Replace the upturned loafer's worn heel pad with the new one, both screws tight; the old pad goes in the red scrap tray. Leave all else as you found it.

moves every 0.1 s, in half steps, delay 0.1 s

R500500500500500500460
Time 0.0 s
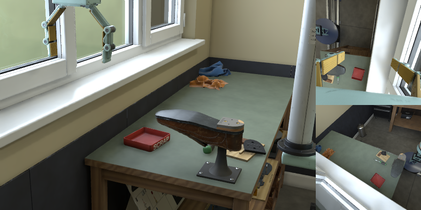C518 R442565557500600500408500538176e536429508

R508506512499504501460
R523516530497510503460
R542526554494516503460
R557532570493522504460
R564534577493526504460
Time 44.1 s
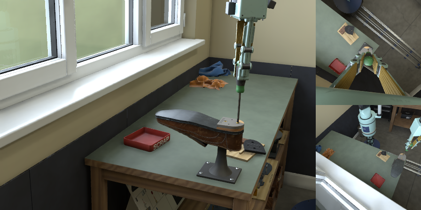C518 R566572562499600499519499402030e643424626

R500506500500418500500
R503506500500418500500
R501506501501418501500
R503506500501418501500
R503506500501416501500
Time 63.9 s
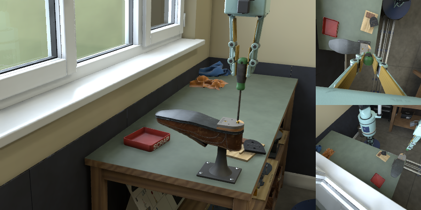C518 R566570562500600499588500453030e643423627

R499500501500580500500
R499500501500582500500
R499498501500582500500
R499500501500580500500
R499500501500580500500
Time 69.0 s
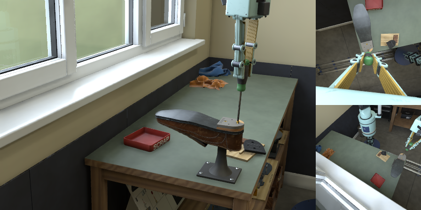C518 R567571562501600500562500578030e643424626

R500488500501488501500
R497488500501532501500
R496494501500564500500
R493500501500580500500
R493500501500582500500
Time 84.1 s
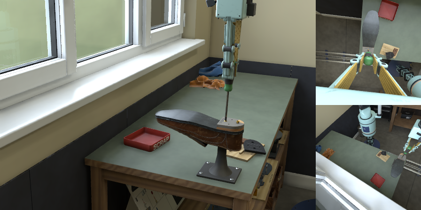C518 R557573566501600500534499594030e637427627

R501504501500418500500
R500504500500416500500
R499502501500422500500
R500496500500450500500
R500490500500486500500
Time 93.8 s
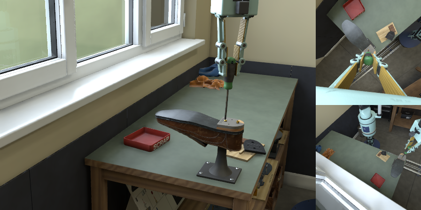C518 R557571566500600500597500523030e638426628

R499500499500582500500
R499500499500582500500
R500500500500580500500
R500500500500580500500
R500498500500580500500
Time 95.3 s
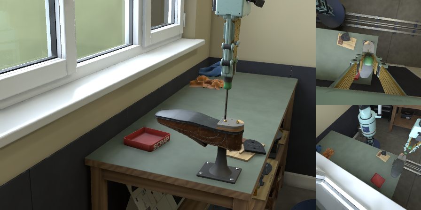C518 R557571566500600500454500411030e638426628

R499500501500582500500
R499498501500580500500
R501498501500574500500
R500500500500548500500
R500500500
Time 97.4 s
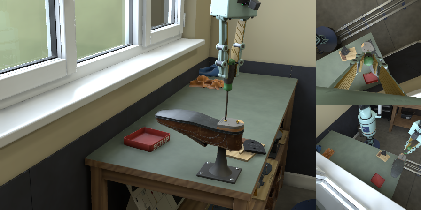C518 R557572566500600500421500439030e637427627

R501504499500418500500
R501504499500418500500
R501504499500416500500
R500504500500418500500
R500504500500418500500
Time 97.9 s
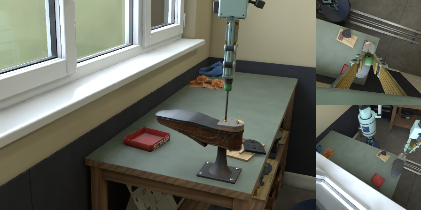C518 R557572566500600500484500401030e638427628

R500504500500418500500
R500504500500416500500
R500504500500416500500
R500504500501418501500
R501504499501418501500
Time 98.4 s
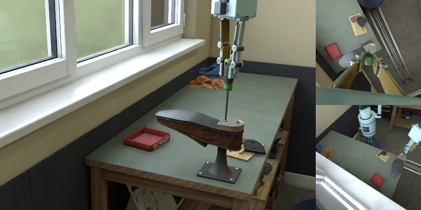C518 R557572566501600500557499418030e637427628

R500504500500418500500
R501504501500418500500
R501504501499418501500
R500504500500416503500
R500504500501418501500
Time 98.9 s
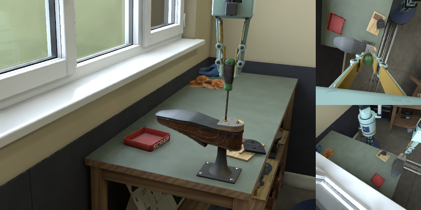C518 R557572566500600499598499479030e637427628

R500504500500418500500
R500504500500416500500
R499504501499418501500
R500504500500418500500
R500504500499418501500
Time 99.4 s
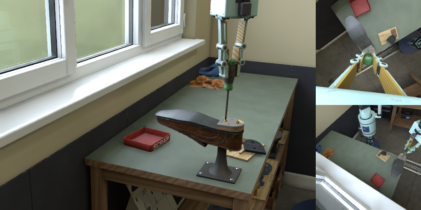C518 R557572566501600500586499552030e637427628

R500504500499416501500
R500504500499416501500
R500504500500418500500
R499504499500418500500
R499504501499418501500
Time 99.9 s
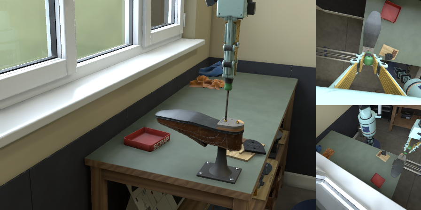C518 R557572566501600500527499596030e637427627

R499504501499418501500
R500502500499422501500
R499496499500450500500
R500490500500486500500
R500490500500530500500
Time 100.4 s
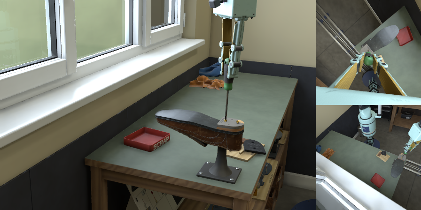C518 R557572566500600501462500592030e638427628

R501494499500564500500
R499500499500580500500
R500500500500582500500
R500500500500580500500
R501500499500580500500
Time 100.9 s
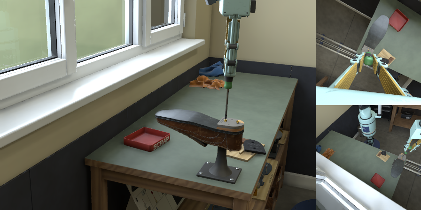C518 R557571566501600500521500598030e638426628

R500500497500580500500
R499498499500580500500
R500498500500580500500
R500500500500582500500
R500500500501582501500
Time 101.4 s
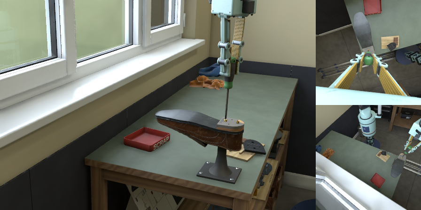C518 R557570566501600500578500563030e638426628

R499500499501582501500
R499498499500580500500
R500500500500580500500
R500500500500580500500
R500500500500582500500
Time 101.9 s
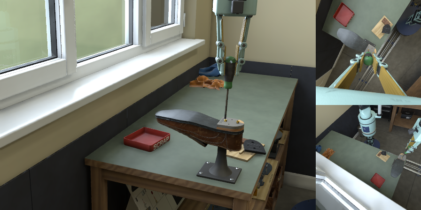C518 R557571566500600500599500485030e638426628

R500498500500582500500
R500500500500582500500
R500500500500580500500
R497500500500580500500
R499498501500582500500
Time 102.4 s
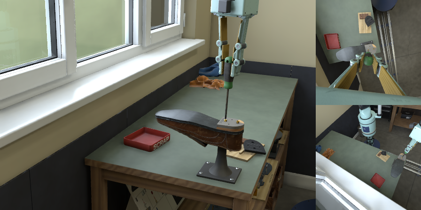C518 R557571566500600500567500426030e638426628

R500498500500582500500
R500500500500580500500
R500500500500580500500
R500500500500582500500
R500500500500582500500
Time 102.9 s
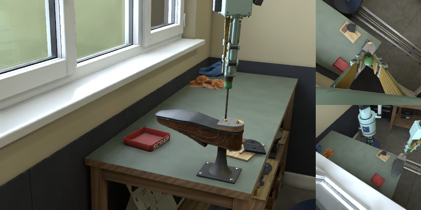C518 R557570566500600500498500400030e638426628

R499500501499580501500
R499500501500580500500
R501498501500582500500
R500500500500582500500
R501500501500582500500
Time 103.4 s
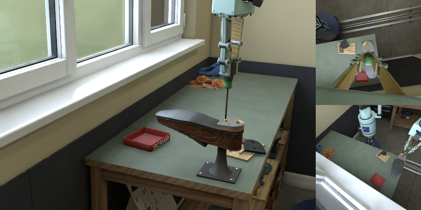C518 R557570566500600500430500429030e638426628

R501498501500576500500
R500498500500548500500
hold
hold
R500500500500500500500
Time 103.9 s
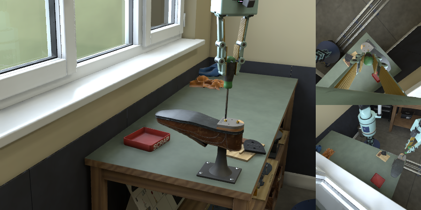C518 R557570566500600500404500473030e638426628

hold
hold
R501502501
hold
R501508501
R500512500
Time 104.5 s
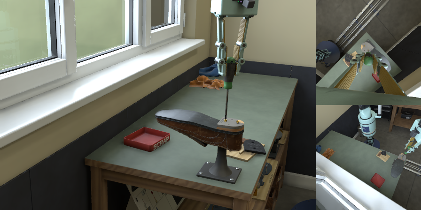C518 R557571566500600500404500473030e638426628

hold
R500504500500502500500
hold
hold
R501504499500466500500
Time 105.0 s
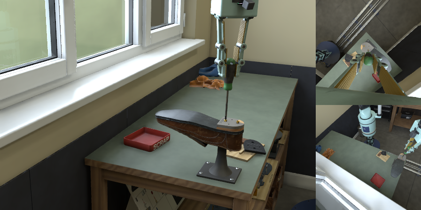C518 R557572566500600500403500474030e637427628

R501504499500432500500
R500504500500418500500
R500504500500418500500
R500504500500416500500
R501504499500418500500
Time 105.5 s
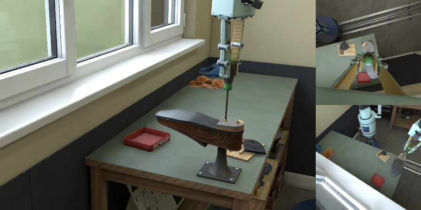C518 R557572566500600500436500423030e638427628

R501504499500418500500
R500504500500418500500
R500504500500418500500
R500504500500418500500
R501504499500418500500
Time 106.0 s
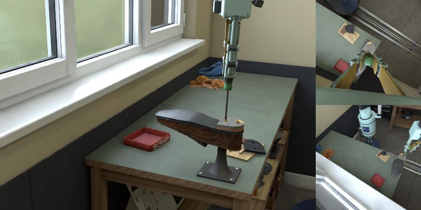C518 R557572566500600500506500400030e638427628

R501504499501416501500
R501504499500416500500
R500504500500418500500
R501504501500418500500
R501504501500416500500
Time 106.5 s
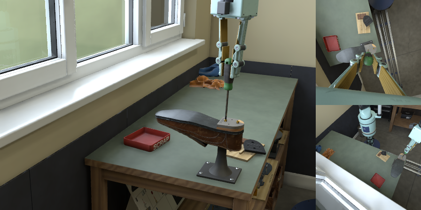C518 R557572566500600500573499432030e637427628

R501504501500418500500
R500504500500418500500
R500504500501418501500
R500504500501416501500
R500504500500416500500
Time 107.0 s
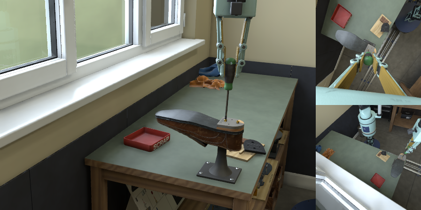C518 R557572566500600500600500501030e638427628

R501504501500418500500
R501504501500418500500
R501504501501418501500
R500504500500418500500
R500504500500418500500
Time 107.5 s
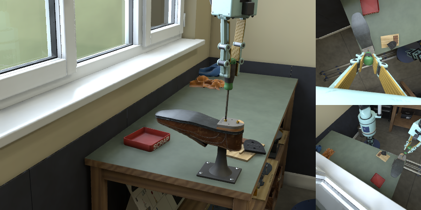C518 R557572566500600500572500570030e638427628

R499504501500418500500
R500504500500416500500
R500504500500416500500
R500504500500418500500
R500504500499418501500
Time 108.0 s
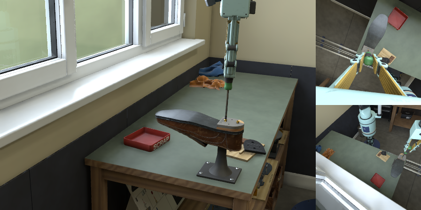C518 R557571566501600501504499600030e637427628

R500504500500424500500
R500498500500452500500
R500492500500486500500
R500490500499530501500
R500494500500564500500
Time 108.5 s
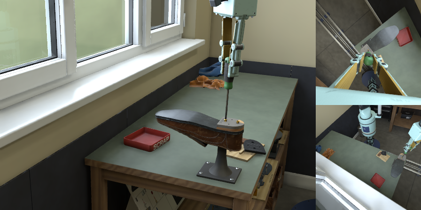C518 R557570566500600500464500593030e638426628

R500500500500580500500
R500500500500580500500
R501498499500580500500
R501498499500580500500
R500500497500580500500
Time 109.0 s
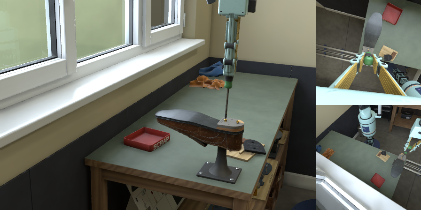C518 R557570566500600500536500593030e638426628

R500500500500580500500
R500500500500582500500
R500500500500582500500
R499498499500582500500
R499500499500580500500
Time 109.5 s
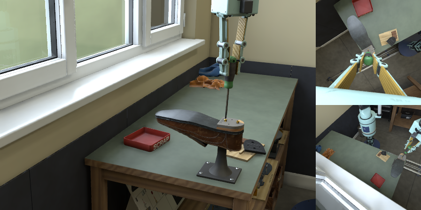C518 R557570566500600500593500536030e638426628

R500500500500580500500
R500500500500582500500
R500498500500582500500
R499498499500580500500
R499500499500580500500
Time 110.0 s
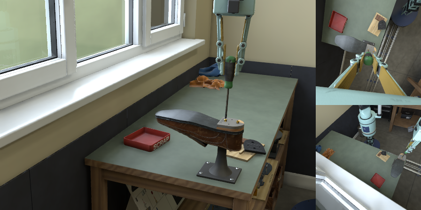C518 R557570566500600500595500470030e638426628

R500500500500582500500
R500500500500582500500
R500498500500582500500
R499500499500580500500
R499500501500580500500
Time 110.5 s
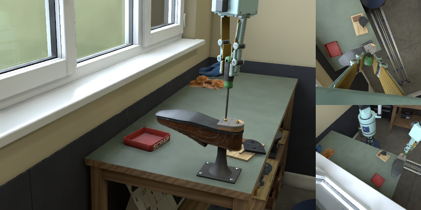C518 R557570566500600500548500413030e638426628

R499500501500582500500
R499500501500582500500
R500500500500582500500
R500500500500580500500
R500498500500580500500
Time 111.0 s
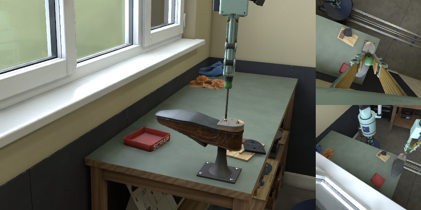C518 R557570566500600500475500403030e638426628

R500498500500580500500
R500500500500582500500
R500500500500582500500
R500500503500582500500
R500500503500576500500
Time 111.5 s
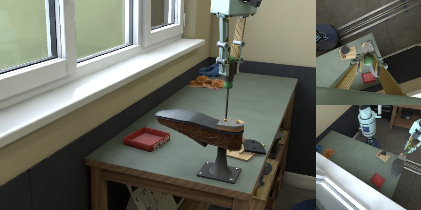C518 R557570566500600500415500447030e638426628

R500498500500548500500
hold
hold
R500500500500500500500
hold
hold
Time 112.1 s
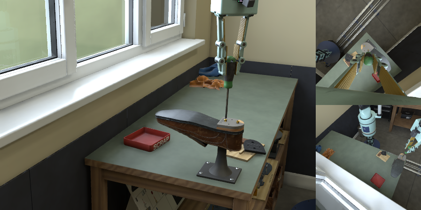C518 R557570566500600500404500473030e638426628

R500502500
hold
R499508501
R500512503
R500510500499502501500
hold
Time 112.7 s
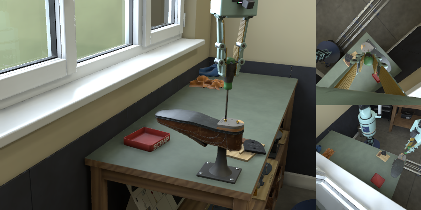C518 R557571566500600500404500473031e637427628

hold
R500506500500500500500
R500506500500494500500
R500506500500466500500
R500506500500436500500
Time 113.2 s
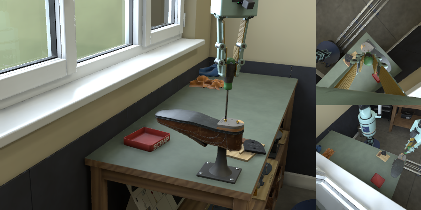C518 R557571566500600500404500473030e637427628

R500506500500420500500
R500506500500418500500
R500506500500418500500
R500506500500418500500
R501506499501416501500
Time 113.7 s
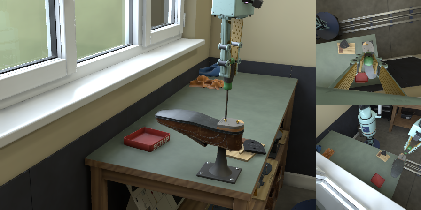C518 R557571566500600500442500418030e637427628

R501506499501416501500
R501506501500418500500
R500506503500418500500
R500506500500418500500
R501506499501418501500
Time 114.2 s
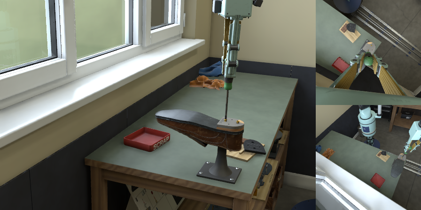C518 R557571566500600499514499401030e637427628

R500506500501416501500
R501506501500416500500
R501506501499418501500
R500506500501418501500
R500506500501418501500
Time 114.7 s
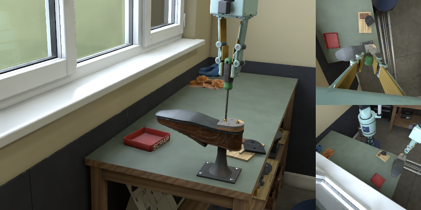C518 R557571566500600499578499438030e637426628

R500506500501418501500
R501506501499418501500
R501506501499416501500
R499506501500416500500
R500506500501418501500
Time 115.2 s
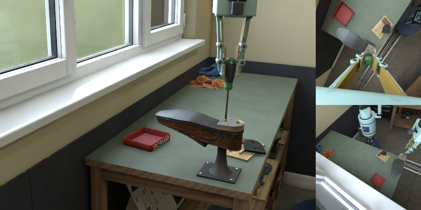C518 R557571566501600499600500509030e638427628

R500504500501418501500
R501504501500418503500
R500504503499418501500
R499504501500422500500
R499504501500450500500
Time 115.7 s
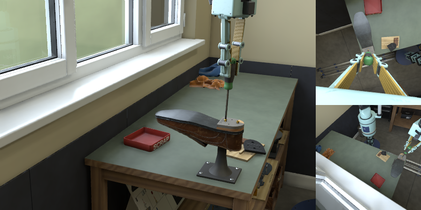C518 R557571566501600500561500579030e637427628

R500504500
hold
hold
R500486500
R500470506501506501500
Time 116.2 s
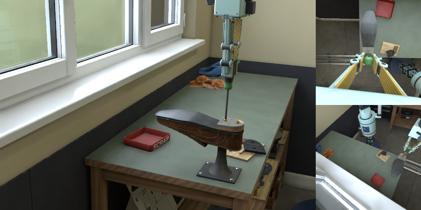C518 R557571566501600500549500587030e637427628

R498466521503530503500
R494478538504556502500
R493494548506570500500
R494500552507574499500
R495502551508574500500
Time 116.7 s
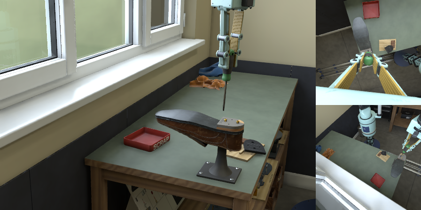C518 R556566573500600502576499565030e640423632

R495502551508574503500
R494504549510574505500
R495508551510574505500
R498510548510574505500
R498510548510574505500
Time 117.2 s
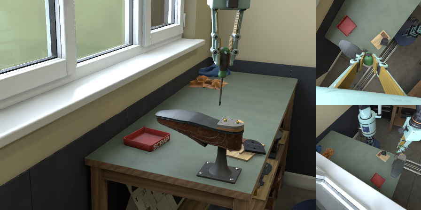C518 R555567588501600509600499495030e638422637

R498512548510574507500
R500516550510574507500
R501516548511572506500
R501518545512572507500
R501522545512572507500
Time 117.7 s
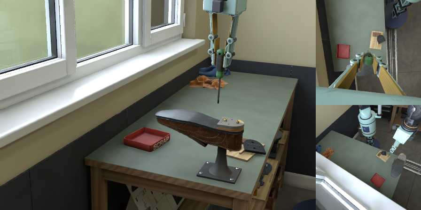C518 R555571599503599514578507438030e636422639

R503524544512572510500
R503524544512572510500
R504528543514572512500
R503530541514572512500
R503534538515572513500
